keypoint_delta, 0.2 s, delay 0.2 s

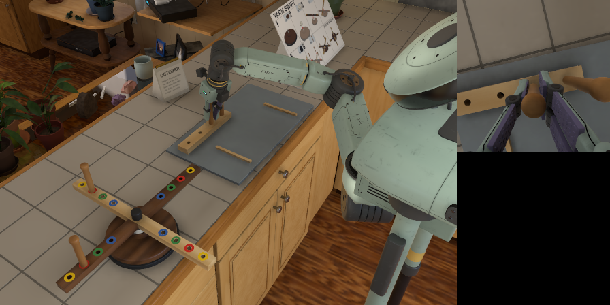R -85 801 1152, -20 95 23, 74 0 67, 15. Base. Camera 869, -2 64 77, 100 3 0

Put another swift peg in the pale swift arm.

R500496500511500510489500490 B500500500
